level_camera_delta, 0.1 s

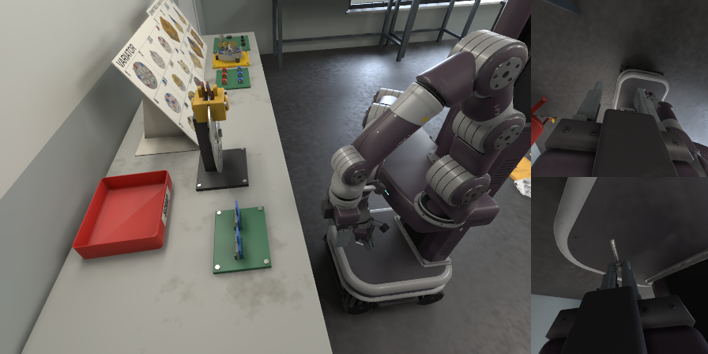R 380 979 629, 34 91 -22, 54 1 84, 12. L 158 591 424, 1 100 0, -11 0 99, 56. Base. Camera 1303, -3 68 73, 100 4 0

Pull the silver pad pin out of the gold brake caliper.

R499490502500500500488 L500500500500500500500 B500500500
